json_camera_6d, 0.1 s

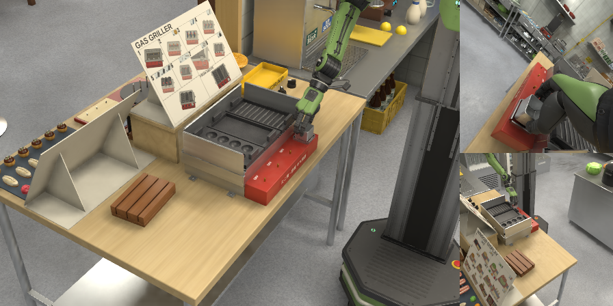R 253 -84 1925, -17 79 59, -55 42 -72, 45, tips 15 16 124, 24 76 125, 6 76 125, -10 43 56. Base. Camera 2008, 0 -80 -60
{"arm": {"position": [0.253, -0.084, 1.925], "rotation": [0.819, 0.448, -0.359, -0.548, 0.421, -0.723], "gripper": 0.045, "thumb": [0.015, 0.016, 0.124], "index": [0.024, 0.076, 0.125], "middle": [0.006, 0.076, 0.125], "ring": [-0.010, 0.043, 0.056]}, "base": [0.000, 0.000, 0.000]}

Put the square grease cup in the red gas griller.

{"arm": {"position": [0.253, -0.080, 1.929], "rotation": [0.819, 0.448, -0.360, -0.548, 0.421, -0.723], "gripper": 0.030, "thumb": [0.016, 0.039, 0.120], "index": [0.023, 0.065, 0.124], "middle": [0.006, 0.066, 0.123], "ring": [-0.010, 0.043, 0.056]}, "base": [0.000, 0.000, 0.000]}
